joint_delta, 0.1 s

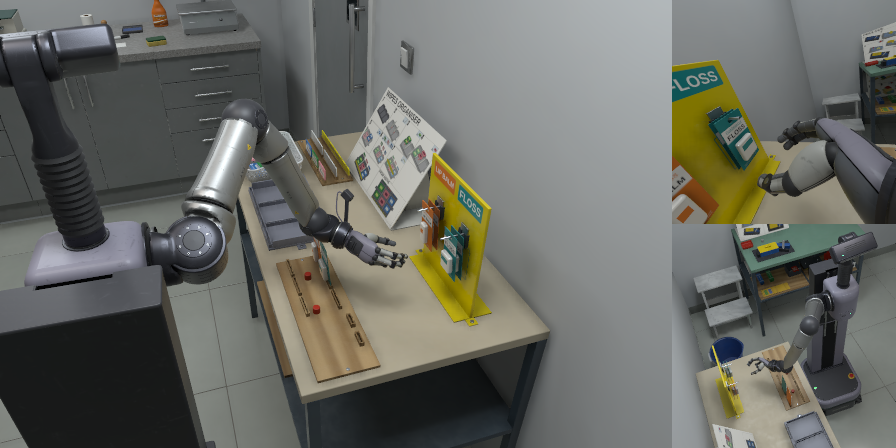R joints 125 22 -39 112 95 52 63, 209 -585 987, 5 -92 -38, -100 -5 -1, 47, tips 13 10 105, 20 69 105, 5 69 105, -8 34 56. Torso joints 808. Base. Camera -706 -210 1744, 80 -20 -57, -26 -97 -1

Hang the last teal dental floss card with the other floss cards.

R499442589530574572520502t500499500i500500500m500501500r500500500 B500500500
